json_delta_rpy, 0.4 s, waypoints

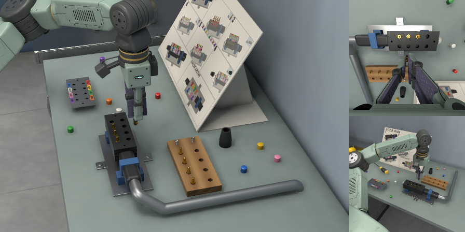R 696 -47 124, 1 0 -100, -2 100 0, 4. Camera 521 -1103 905, 19 78 -60, 97 -24 0

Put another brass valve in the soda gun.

{"arm": {"position": {"x": -45.4, "y": 49.8, "z": -9.6}, "rotation": {"roll": 0.1, "pitch": 0.6, "yaw": -0.1}, "grip": 0.00}}
